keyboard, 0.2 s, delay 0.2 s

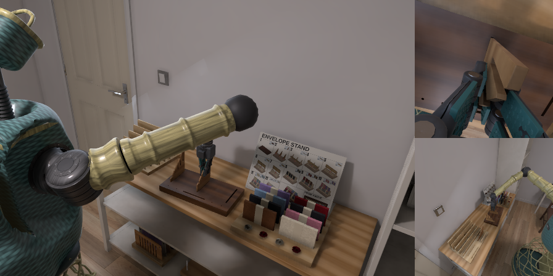R 14 853 1309, -1 100 -4, 87 -1 -49, 6. Base. Camera 1744, 1 45 89, 100 -3 0

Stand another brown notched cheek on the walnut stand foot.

> a1 f2 s1 i1 x6
